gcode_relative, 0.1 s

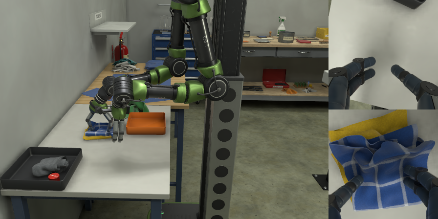R 467 -80 33, -1 1 -100, -100 1 1, 69, tips 0 -44 146, 12 43 147, -12 43 147. L 336 206 133, 12 0 -99, 24 -97 3, 26, tips 0 22 146, 12 -22 147, -12 -21 147. Base. Camera 141 1305 686, 0 -93 -37, -100 -1 1

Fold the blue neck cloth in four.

T1 G91 G1 X0.1 Y0.0 Z-2.0 A0.0 B0.0 C0.0 S69.7
T2 G91 G1 X0.0 Y0.0 Z0.0 A0.0 B0.0 C0.0 S26.1
